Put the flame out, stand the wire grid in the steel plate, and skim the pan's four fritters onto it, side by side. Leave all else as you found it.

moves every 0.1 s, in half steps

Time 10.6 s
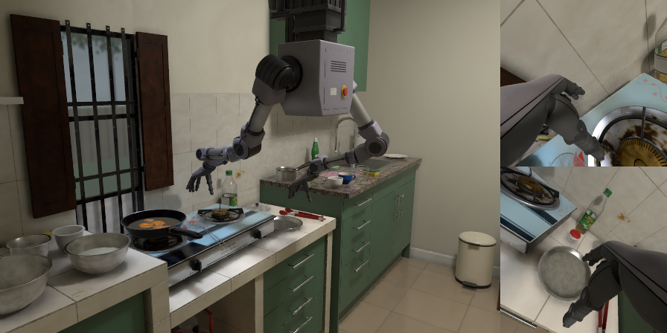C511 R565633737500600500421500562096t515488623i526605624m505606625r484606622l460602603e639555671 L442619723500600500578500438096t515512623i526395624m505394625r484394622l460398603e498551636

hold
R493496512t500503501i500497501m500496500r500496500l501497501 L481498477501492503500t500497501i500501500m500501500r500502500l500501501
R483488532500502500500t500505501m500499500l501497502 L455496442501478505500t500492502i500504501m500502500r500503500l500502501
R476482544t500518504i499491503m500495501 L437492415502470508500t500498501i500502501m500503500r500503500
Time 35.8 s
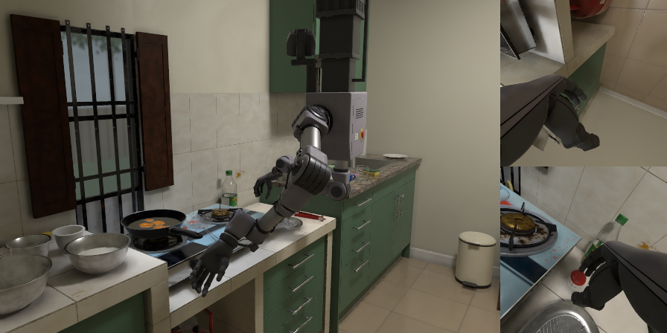C511 R517634752486599491413492549041t515519625i523575625m505575625r487575622l466576610e606613699 L470640522483533407564432465071t514496624i524410625m505410625r485410622l463412609e543557520

R424426494495480516500t500499500i500501500m500501500r500501500l500501500 L509494496507470523500i500499500m500499500r500499500
R428422491498478515500t500496500i500504500m500504500r500504500l499504500 L508494498509470524500t500502500i500498500m500498500r500498500l499496499
R432420489498478515500t500499500i500501500m500501500r500501500l500501500 L507496500510472525500i500499500m500499500r500499500
R436418487498478515500t500496500i500504500m500504500r500503500l499503500 L506496501510474525500t500502500i500498500m500498500r500498500l500498499
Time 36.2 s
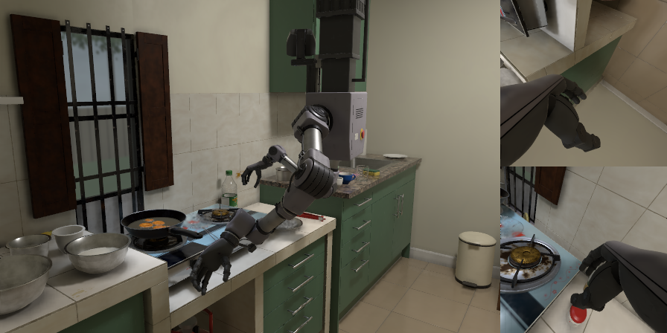C511 R499615750476596485408482534047t515516625i523578625m505578626r486578622l465579610e591611705 L472639521499538408583449477075t515498624i525408626m505408625r485408622l463409609e545560521

R440416487500476516500t500499500i500501500m500501500r500501500l500500499 L506498501510474525500i500499500
R444410485502474515500t500496500i500504500m500504500r500504500l499504500 L504498505509474527500t500502500i500498500m500498500r500498500l499497499
R449410483502476515500t500499500i500501500m500501500r500501500l500501500 L504498505509474527500
R453406481504474516500t500495500i500504500m500504500r500504500l499504500 L505498508511474528500t500502500i500498500m500498500r500498500
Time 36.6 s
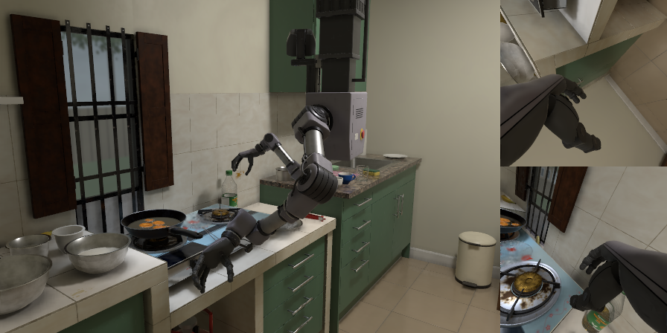C511 R489599747470594482406473519053t515513625i524581625m505581626r486581622l465582610e578607711 L474639522507545411593465489079t515500624i525406626m505406625r485406622l462408608e548564523

R457404478506472518500t500498500i500501500m500501500r500501500l500501500 L503500507514474527500
R461402476507472516500t500496500i500504500m500504500r500504500l499504500 L501500510514476527500t500502500i500498500m500498500r500498500l500498499
R466402475508472514500t500499500i500501500m500501500r500501500l500501500 L501500510513478529500
R472400473510472515500t500496500i500504500m500504500r500504500l499503500 L500500512513478529500t500502500i500498500m500498500r500498500
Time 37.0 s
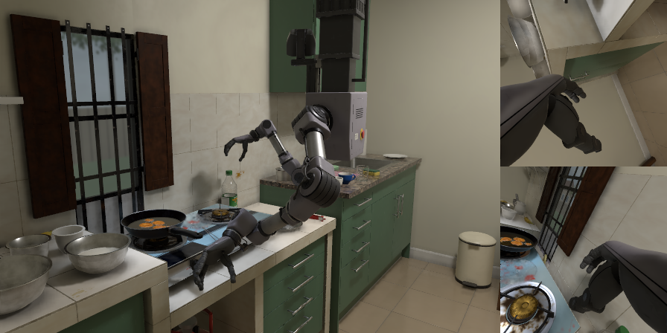C511 R480576742463591480408461496059t515510625i524584625m505584625r486584622l464585610e565600717 L474639524512557418599487506084t515503624i525404626m505404625r485404622l462407608e551567524

R476398471511470516500t500498500i500501500m500501500r500501500l500501500 L500500512515476530500
R481398470513470517500t500495500i500504500m500504500r500504500l499503500 L497500512515476530500t500501500i500498500m500498500l499496498
R488400469516470517500t500498500i500502500m500502500r500502500l500501500 L497500512514478527500t500501500
R494400468516470517500t500495500i500505500m500505500r500505500l499504499 L498502515516480528500t500502500i500499500m500498500r500498499
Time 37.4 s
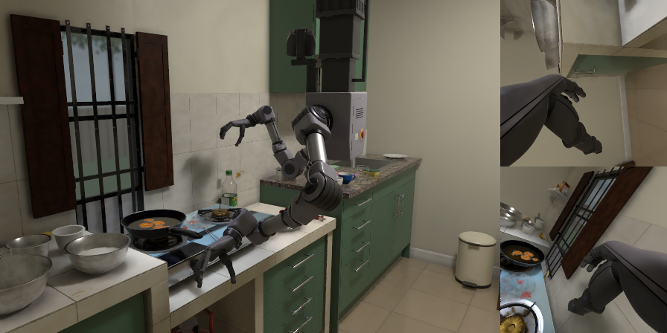C511 R476555735456588481417452472067t515506625i524588626m505588625r486588622l463588609e553591722 L474640528512568427597506522088t515504624i525402626m505402625r485402622l462407608e553571527

R497410470517474515500t500493500i501507500m500507500r499507500l499505498 L495500516515480530500l499496498
R500442481511484509500t500490500i501509500m500509500r499509500l498507497 L495500516515480530500i500499500m500498500r500498500l499495498
R500480493502494504500t500489499i501508500m500510499r499510500l498507497 L495500516516480528500
Rt500490499i501510500m500511500r499508500 L497500517516480531500t500501500i500498500r500499500l499496498
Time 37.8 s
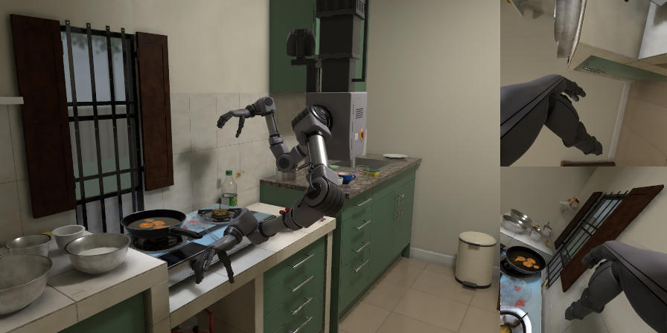C511 R476545732453586482423450461090t515494624i525599626m505599625r485599622l462594607e547584724 L473640531506578437590523538091t515506624i525401626m505400625r484400622l461403606e555575529

Rt501492499i501508499m500509500r499507500l499507497 L494498517516480531500i500499500m500499500
Rr499506500l498507496 L493498519516482528500t501502500i500498500m500498500r500498500l500498499
L491498518516482528500i500499500m500499500r500499500
L493498519516482531500t500502500i500499500m500498500r500498500l499496498
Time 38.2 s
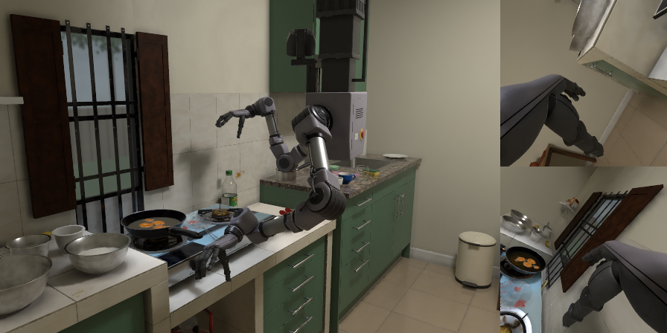C511 R476545732453586482423450461096t515488623i526606624m505606625r484606622l461599605e547584724 L471640535498584446579534551095t515508624i526398625m505399625r484398622l461403606e557580533

L490498520518482532500t500501500m500499500
L490496520516482531500t500501500i500499500m500498500r500498500
L490496520517482529500i500499500
L492496521519482530500t500501500i500498500m500498500r500498500l500498499
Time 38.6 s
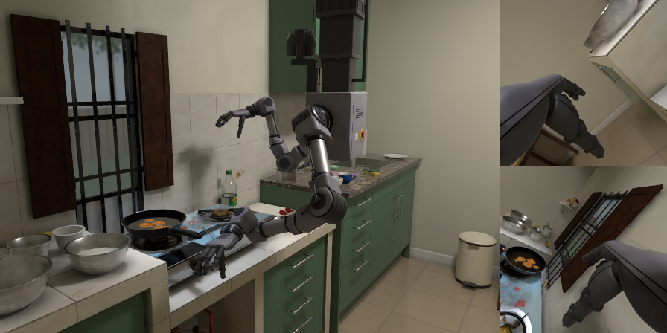C511 R476545732453586482423450461096t515488623i526605624m505606625r484607622l461599605e547584724 L468640540483589457560543567096t515510624i526397625m505397625r484397622l461401605e559584537

L492496521519484530500
L490494520516484531500t500502499m500498500
L489492522516484531500m500499500r500499500l500499499
L488492523519482530500i500497499m500498500r500498500l500499499
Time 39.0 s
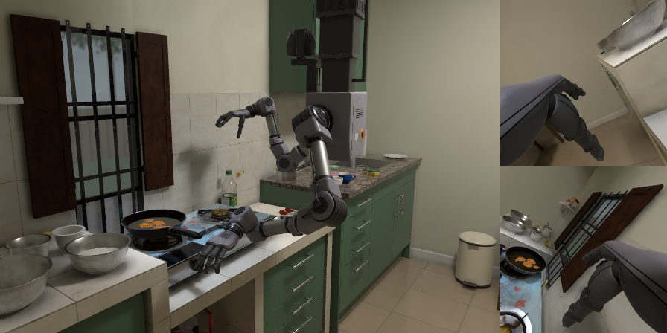C511 R476545732453586482423450461096t515488623i526605624m505606625r484607622l461599605e547584724 L466638545470589465544546577096t515512623i526397625m505395625r484395622l461400604e561588541

L489494522518484528500
L493496515510490518500
L500498504503498507500
Ll499496498
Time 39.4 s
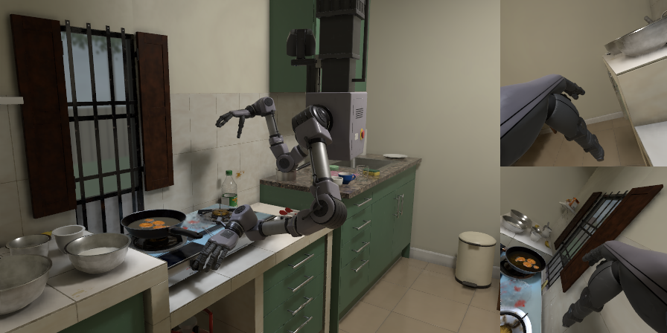C511 R476545732453586482423450461096t515488623i526605624m505606625r484607622l461599605e547584724 L465637548461587470532544584096t515512623i526395624m505394625r484393622l461401605e561591544

hold
hold
hold
Lt505499501i500497499
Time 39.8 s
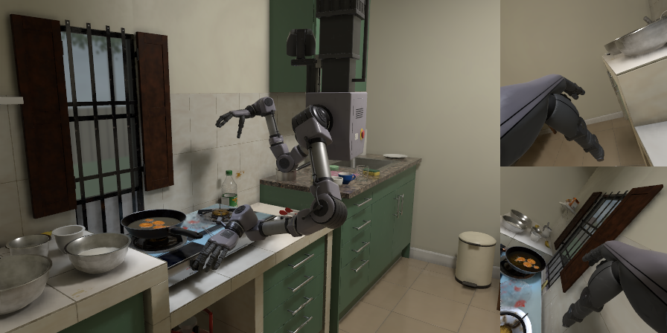C511 R476545732453586482423450461096t515488623i526605624m505606625r484607622l461599605e547584724 L464637548461587470532544584096t515512623i526395624m505394625r484393622l460398603e561591544

Lt535478502i501488494m500492499r500497499
Lt557447489i503473484m500480496r499488496l499496497
Lt551420468i504468477m500462484r498476488l498490492
Lt513412454i503476480m500465480r497473484l496482484
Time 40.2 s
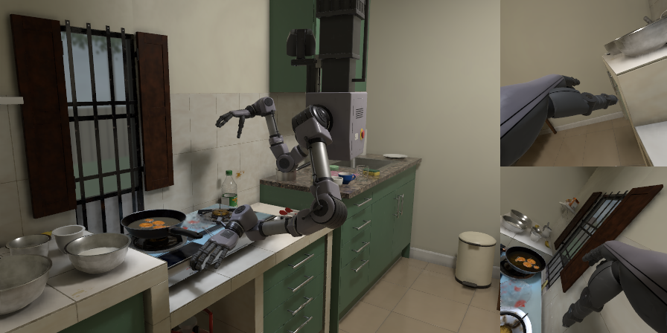C511 R476545732453586482423450461096t515488623i526605624m505606625r484607622l461599605e547584724 L465637548461587470532544584067t580446603i529365606m505362616r482375614l459393600e561591544

Lt486437463i501490490m500482487l496482483
Li500496496m500490491r499490492l498489489
Lt488491496m500496496
Lt497499500i498515508m500507505r500502501l500499499
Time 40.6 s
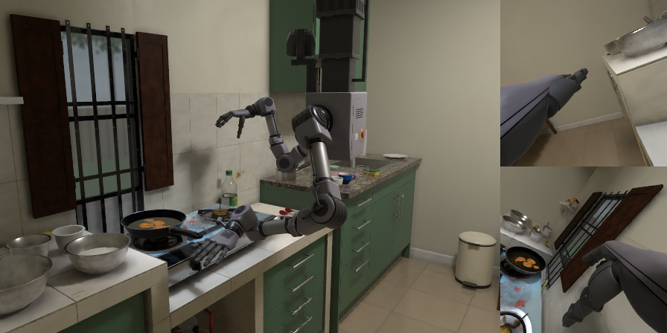C511 R476545732453586482423450461096t515488623i526605624m505606625r484607622l461599605e547584724 L465637548461587470532544584031t560400576i530360601m505348604r480360603l456381589e561591544

Lt502502502i496540513m500534517r502520510l502507505
Lt504504503i495551504m500555510r504543510l506527511
Lt503504503i497537495m500551499r505551500l509543505
Lr503538492l508539495
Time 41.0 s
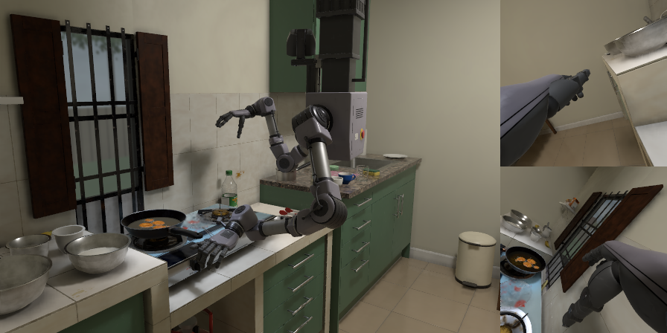C511 R476545732453586482423450461096t515488623i526605624m505606625r484607622l461599605e547584724 L465637548461587470532544584000t564404579i524415608m505408615r485412611l464418598e561591544

Li500506497
Li500504497m500505497
Ll500502499
B498498498
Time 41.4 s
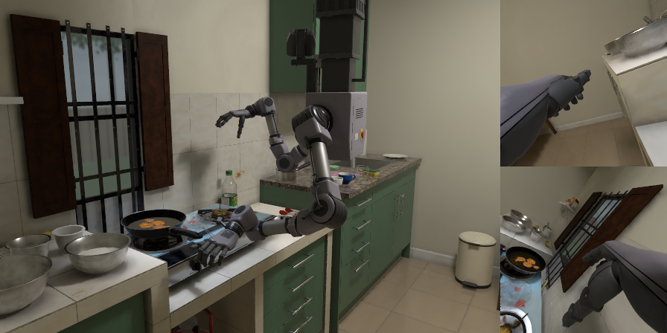C511 R476545732453586482423450461096t515488623i526605624m505606625r484607622l461599605e547584724 L464637548461587470532544584000t564404579i524420605m505415611r486422606l467431592e561591544

B492492493
L502502501 B483483486
B473474479
B465466473
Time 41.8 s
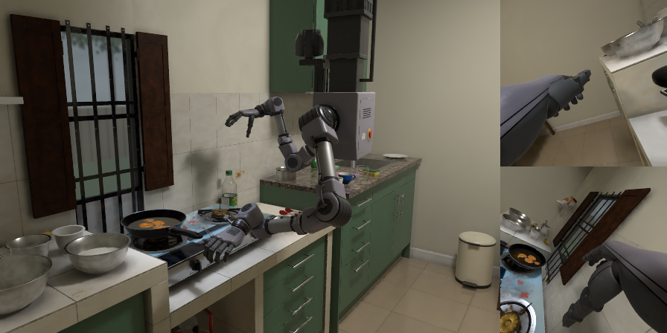C511 R491545740452586484421450465096t515488623i526605624m505606625r484607622l461599605e559584728 L471637557459587472536544582000t564404579i524420605m505416611r486422606l467431592e566591547

B459460468
B455457465
B453455463
B451454462
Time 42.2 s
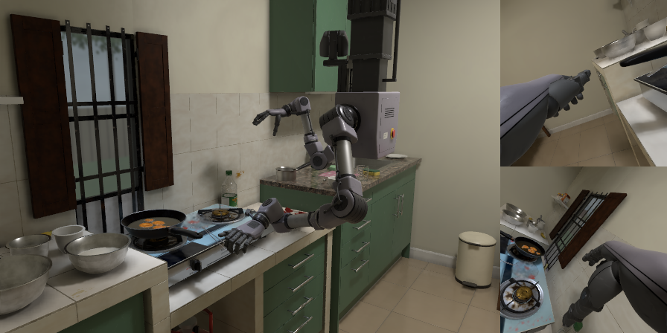C511 R526545756451586489418450473096t515488623i526605624m505606625r484607622l461599605e591584737 L488637576457587476544544578000t564404579i524420605m505416611r486422606l467431592e581591556

B454456464
B458460467
B464465471
B472473477
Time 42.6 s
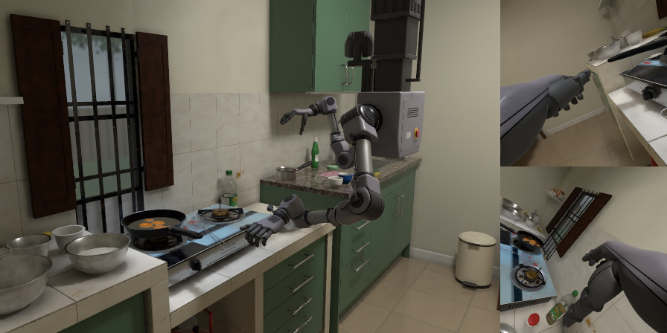C511 R560545768450586494416450481096t515488623i526605624m505606625r484607622l461599605e625584743 L505638591455587480551544574000t564404579i524420605m505416611r486422606l467431592e596591564

B481481484
B490490492
hold
L496498500
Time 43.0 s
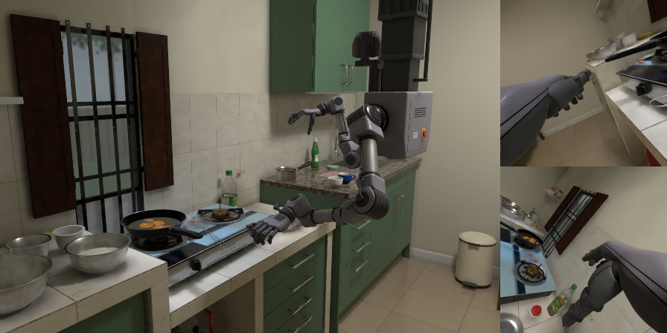C511 R568545770450586495415450483096t515488623i526605624m505606625r484607622l461599605e635584744 L509638595454587481553544573000t564404579i524420605m505416611r486422606l467431592e601591566

hold
hold
hold
hold
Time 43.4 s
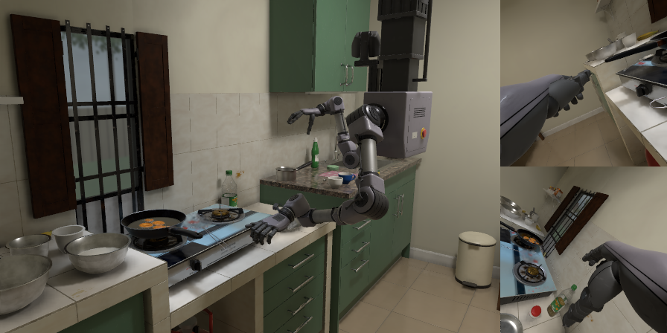C511 R567545770450586495415450483096t515488623i526605624m505606625r484607622l461599605e634584744 L508637595454587481553544573000t564404579i524420605m505416611r486422606l467431592e601591566

L493504500
L460520504499502502500
L420540508
L397548512499504502500
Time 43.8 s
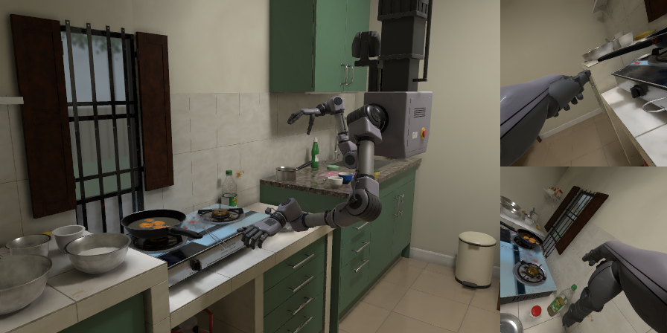C511 R567545770450586495415450483096t515488623i526605624m505606625r484607622l461599605e634584744 L500642595454587481553544572000t564404579i524420605m505416611r486422606l467431592e597594571

L396546514502504501500
L398546513503506499500
L403542513
L437526511
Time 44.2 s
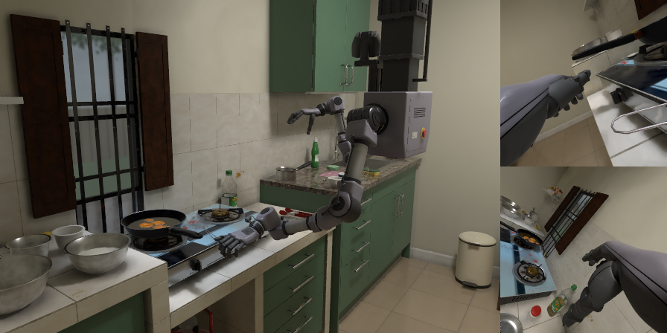C511 R567545770450586495415450483096t515488623i526605624m505606625r484607622l461599605e634584744 L479651598453587483556544571000t564404579i524420605m505416611r486422606l467431592e584600585

L478510505
L501502498500502500500
hold
hold
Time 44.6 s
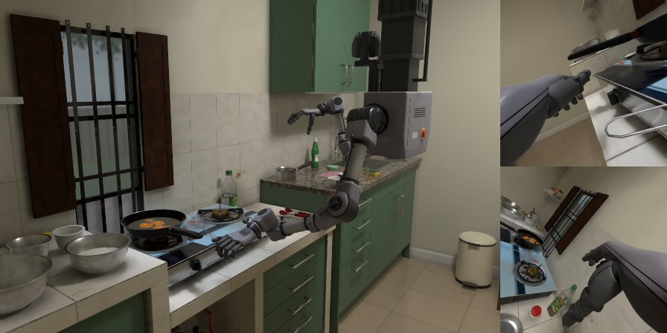C511 R567545770450586495415450483096t515488623i526605624m505606625r484607622l461599605e634584744 L476652599453587484556543570000t564404579i524420605m505416611r486422606l467431592e583601587

hold
hold
L482510526500498500500
L462518554501496503500
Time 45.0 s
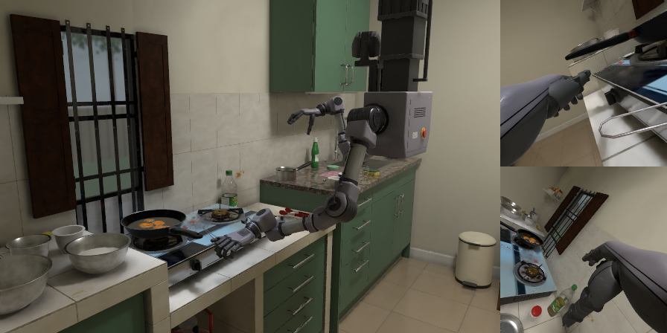C511 R567545769450586495415450483096t515488623i526605624m505606625r484607622l461599605e634584744 L475653600453587483556544570000t564404579i524420605m505416611r486422606l467431592e582601589

L456522572
L461524568500500500500
L475524553
L486522546
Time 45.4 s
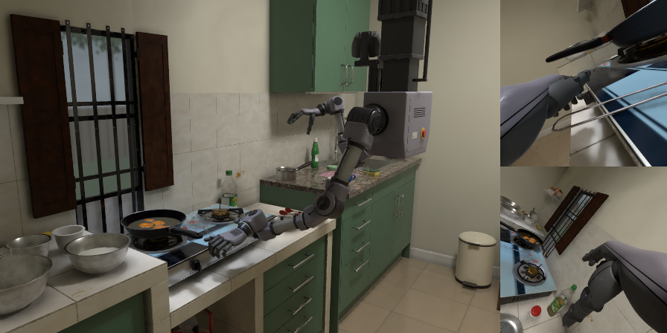C511 R567545770450586495415450483096t516488623i526605624m505606625r484607622l461599605e634584744 L467659615453587483555544571000t564404579i524420605m505416611r486422606l467431592e575604607

L505520543
L518514544501500503500
L529508545499498506500
L533504546496498507500
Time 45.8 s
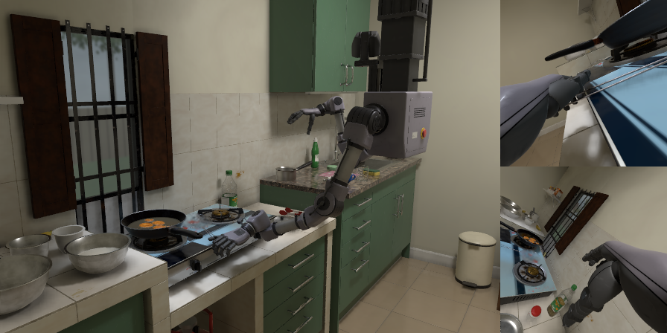C511 R567545770450586495415450483096t516488623i526605624m505606625r484607622l461599605e634584744 L471661624451585482553546571000t564404579i524420605m505416611r486422606l467431592e576606614

L536502545495500509500
L536500541497502510500
L536502536497504510500
L531502533495506511500
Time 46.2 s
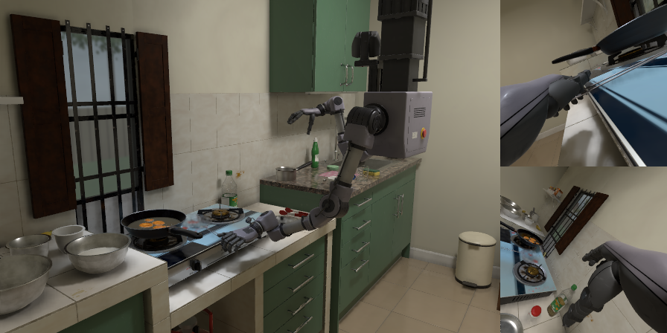C511 R567545770450586495415450483096t516488623i526605624m505606625r484607622l461599605e634584744 L478661632445581480551551569000t564404579i524420605m505416611r486422606l467431592e582609619

L515506518495510511500
L498512503497514510500
L491508495497512505500
hold
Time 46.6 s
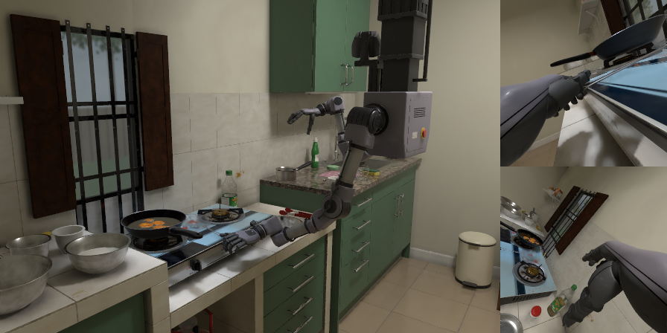C511 R567545770450586495415450483096t516488623i526605624m505606625r484607622l461599605e634584744 L478662633439577482553556564000t564404579i524420605m505416611r486422606l467431592e584609618

hold
hold
hold
hold
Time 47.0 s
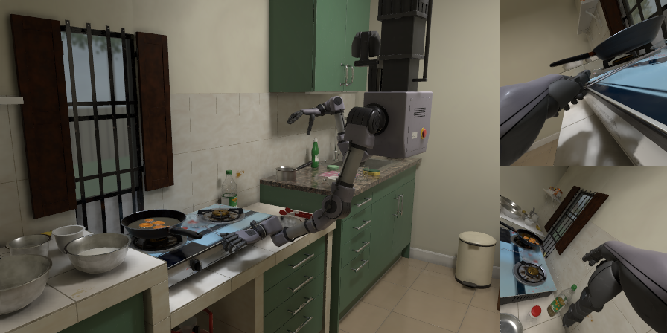C511 R567545770450586495415450483096t516488623i526605624m505606625r484607622l461599605e634584744 L478662633439577483554556563000t564404579i524420605m505416611r486422606l467431592e585609618

L498500499
hold
L498498499
hold
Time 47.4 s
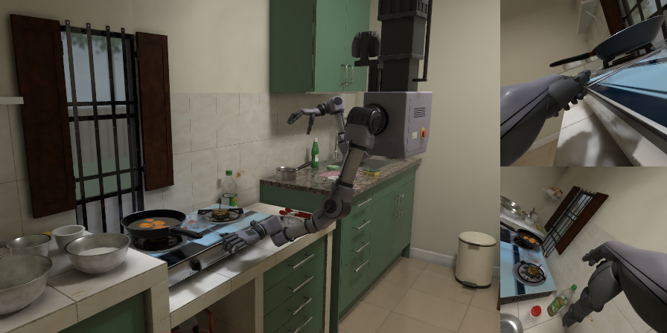C511 R567545770450586495415450483096t516488623i526605624m505606625r484607622l461599605e634584744 L478662633439578483554556563000t564404579i524420605m505416611r486422606l467431592e584609618

hold
hold
Li499509495m500511495r501510495l502508495
Li499513493m500515492r501513492l502511493
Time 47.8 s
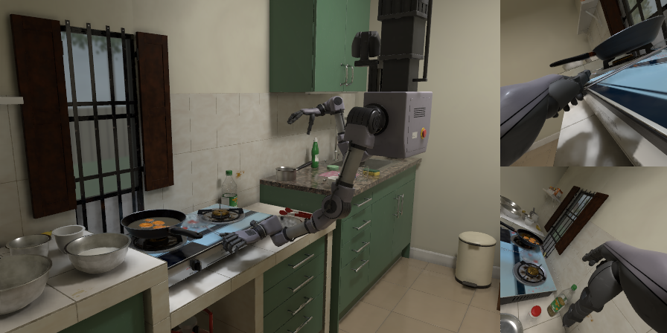C511 R567545770450586495415450483096t516488623i526605624m505606625r484607622l461599605e634584744 L478662633439578483554556563000t564404579i524426602m505422608r487428603l468436589e584609617

Li499512492m500514492r501513492l502510493
Li499511491m500512490r501511491l502508492
Li499509491m500510490r501510490l500499501
Li500508490m500509489r500508489
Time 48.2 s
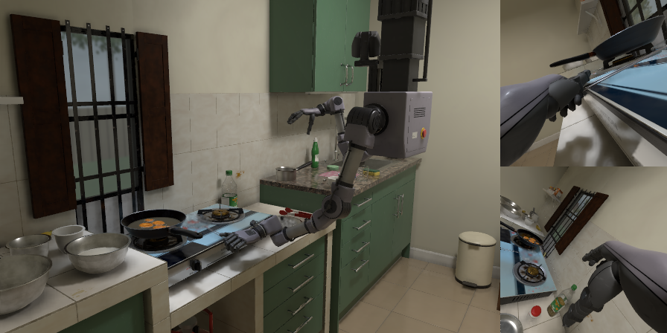C511 R567545770450586495415450483096t516488623i526605624m505606625r484607622l461599605e634584744 L478662633439578483554556563000t564404579i523440590m505438595r488443590l469443584e584609617

Li500506490m500507489r500506489
Li500506490m500507489r500506489
Li500506489m500507488r500506489
Li500506489m500506488r500506488
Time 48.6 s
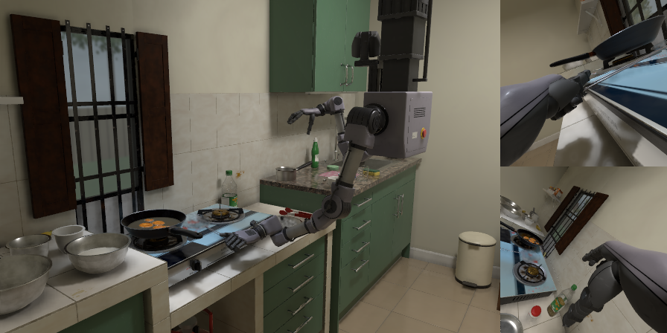C511 R567545770450586495415450483096t516488623i526605624m505606625r484607622l461599605e634584744 L478662633439578483554556563000t564404579i522448576m505448580r488451575l469441586e584609617

Li500505489m500505487r500505488
Lt499500500i500499500m500499500r500499500l500502498
Lt498499500i500500499m500500499r500499500
Lt496498500i500500499m500500499r500500499l500503498
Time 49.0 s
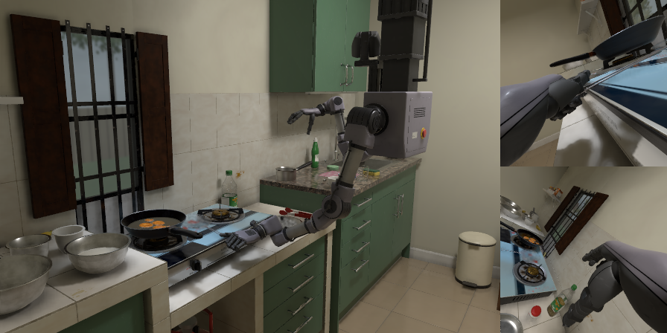C511 R567545770450586495415450483096t516488623i526605624m505606625r484607622l461599605e634584744 L478662633439578483554556563000t563404579i522450572m505449575r488452571l469442584e584609617

Lt495498499i500500498m500500498r500500499l500503498
Lt495498499i500500498m500500498r500500499l500503497
Lt496498499m500500498r500500499
Lt496498499i500500497m500500497r500500497l500502498
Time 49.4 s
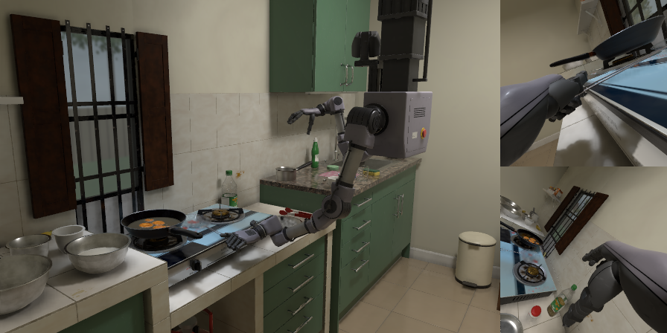C511 R567545770450586495415450483096t516488623i526605624m505606625r484607622l461599605e634584744 L478662633439578483554556563000t557401578i522450568m505450571r488453568l470446581e584609617

Lm500500497
Li500500498m500500497r500500498l500501499
Li500500498m500500497r500500498l500501499
Lt499500500i500500498m500500497r500500498l500501499
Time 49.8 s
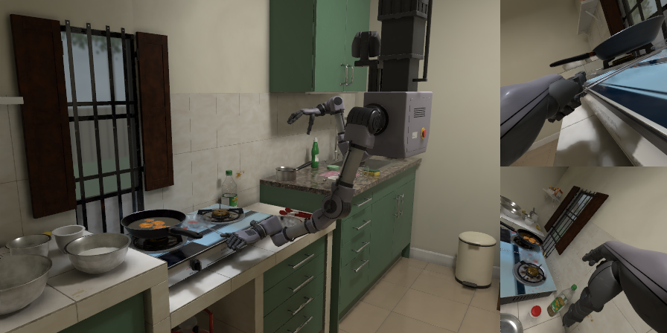C511 R567545770450586495415450483096t516488623i526605624m505606625r484607622l461599605e634584744 L478662633439578483554556563000t555400578i522450565m505450567r488453565l470447579e584609617

Li500500498m500500497r500500498l500501499
Li500500498r500500498l500501499
Li500500498m500500497r500500498l500501499
Lt501500500i500500498r500500498l500501499
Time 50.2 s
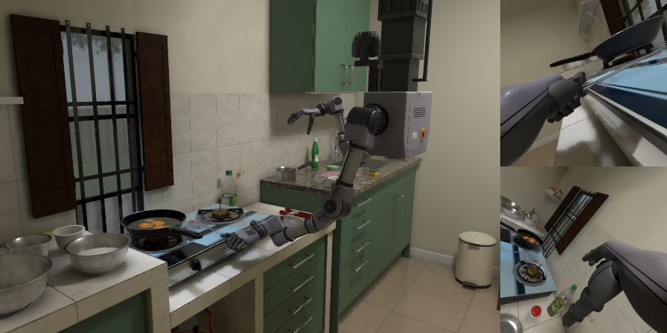C511 R567545770450586495415450483096t516488623i526605624m505606625r484607622l461599605e634584744 L478662633439577483554556563000t554400578i522450564m505450564r488453563l470448578e584609617

Lt504502501i500500498r500500498l500501499
L500502500t507503501m500500497r500500498l500501499
Lt509504502i500500498r500500498l500501499
Ll500501499
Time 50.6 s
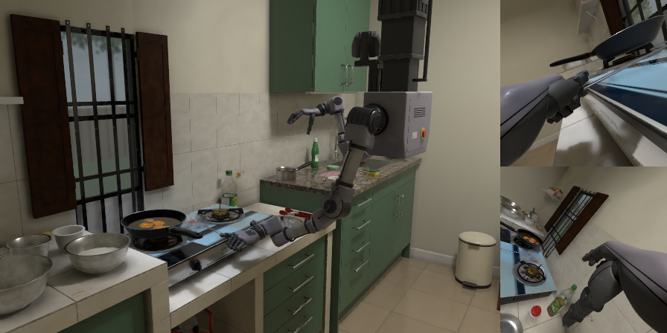C511 R567545770450586495415450483096t516488623i526605624m505606625r484607622l461599605e634584744 L478662633439577483553556563000t562403579i522451562m505452562r488453560l471449577e584609618

Li500499498m500499497r500500498l500501499
Ll500501499
L500496500m500499497r500500498l500501499
L500474500496500502500m500499497l500501499
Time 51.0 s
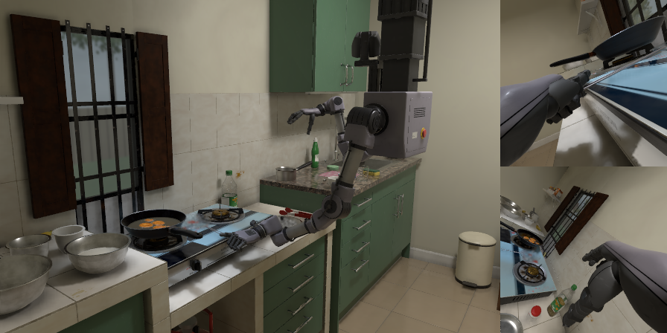C511 R567545770450586495415450483096t516488623i526605624m505606625r484607622l461599605e634584744 L478662633439577483553556563000t564404580i522451562m505452560r488454559l471451576e584609617

L499448497490500505500m500499497r500499498l500501499
L498430496482498510500m500499497l500501499
L498420496477498514500i500499498m500499497r500499498l500501499
L498414496473500517500m500499497l500501499
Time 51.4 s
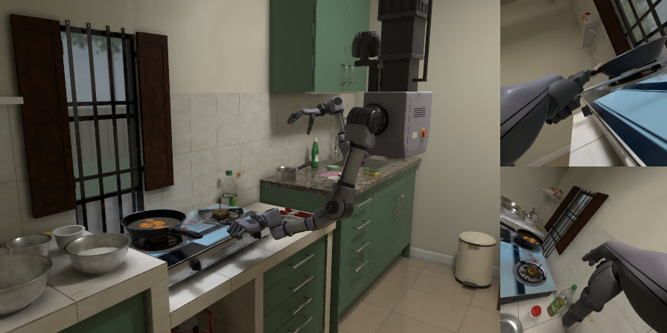C511 R567545770450586495415450483096t516488623i526605624m505606625r484607622l461599605e634584744 L478647632434570472548568555000t564404580i522452562m505453558r488454558l471452574e586609615

L499408495470500519500m500499497r500499498l500501499
L497404493467500520500i500499498m500499497l500501499
L496400495469500516500r500499498l500501499
L497392498473502507500i500499498m500499497l500501499
